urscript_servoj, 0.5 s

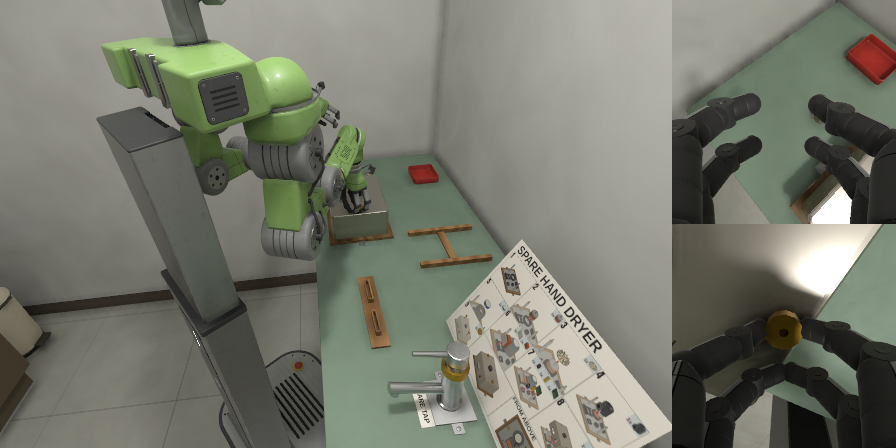R joints -34 -13 96 12 38 -116 166, 447 48 127, 0 -1 -100, -5 -100 1, 19, tips 18 -17 146, 18 18 146, -18 5 143, -18 -5 143. L joints 20 -20 95 47 33 -91 110, 624 371 318, 69 14 -71, 20 -98 0, 34, tips 19 25 146, 18 -25 146, -18 -25 146, -18 25 147. Torso joints 774. Base. Camera -230 -743 807, 49 65 -58, 76 -64 -8
servoj([-0.5941, -0.2311, 1.6754, 0.2066, 0.6716, -2.0305, 2.8976]) # right
rq_move(217) # right
set_thumb([0.018, -0.017, 0.146]) # right
set_index([0.018, 0.018, 0.146]) # right
set_middle([-0.018, 0.005, 0.143]) # right
set_ring([-0.018, -0.005, 0.143]) # right
servoj([0.3551, -0.3573, 1.6514, 0.8189, 0.5824, -1.5948, 1.9139]) # left
rq_move(187) # left
set_thumb([0.019, 0.025, 0.146]) # left
set_index([0.018, -0.025, 0.146]) # left
set_middle([-0.018, -0.025, 0.146]) # left
set_ring([-0.018, 0.025, 0.147]) # left
set_torso([0.774])
set_base([0.000, 0.000, 0.0000])

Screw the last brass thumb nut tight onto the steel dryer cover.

servoj([-0.5892, -0.2377, 1.6773, 0.2152, 0.6767, -2.0316, 2.8616]) # right
rq_move(211) # right
set_thumb([0.018, -0.018, 0.146]) # right
set_index([0.018, 0.019, 0.146]) # right
set_middle([-0.018, 0.006, 0.143]) # right
set_ring([-0.018, -0.006, 0.143]) # right
set_ring([-0.018, 0.026, 0.147]) # left
set_base([0.000, 0.000, -0.0001])
